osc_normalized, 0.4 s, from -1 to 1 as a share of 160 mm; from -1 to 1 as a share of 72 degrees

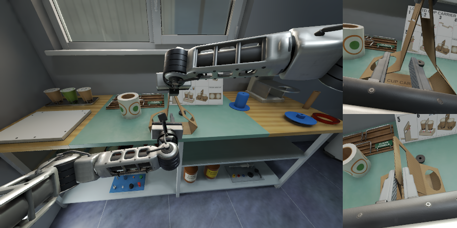R 590 38 1041, 81 12 -57, 15 -99 0, 13. L 549 59 932, 99 15 0, 15 -99 -8, 37. Base. Head 4 32. Camera 129 6 1208, 85 6 -53, 7 -100 0

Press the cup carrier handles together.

[0.000, 0.000, 0.000, 0.000, 0.000, 0.000, 0.78, -0.022, 0.137, 0.118, -0.083, -0.104, -0.093, 0.33, 0.000, 0.000, 0.000, 0.000, 0.000]
